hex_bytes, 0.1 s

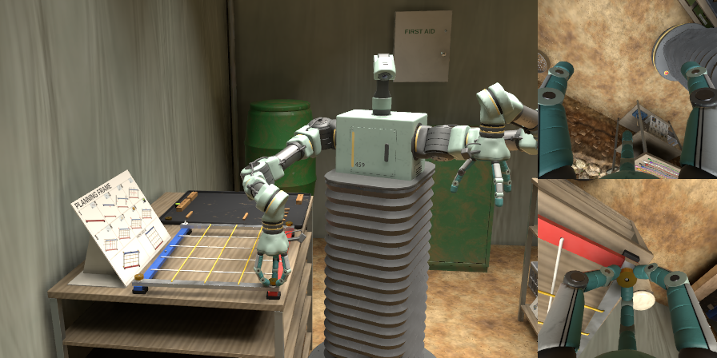R 1 687 1465, 0 100 0, -16 0 -99, 21, tips 0 -18 146, 15 9 145, -17 9 146. L 562 416 1395, 0 100 0, -86 0 51, 142, tips 0 82 147, 71 -41 147, -71 -41 147. Base. Camera 743, 0 26 97, 100 2 0

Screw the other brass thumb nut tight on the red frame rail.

7FE7FF7F5800800800F598007A883286E82084079484584D800800800800800800000800800800800800800800800800800800800
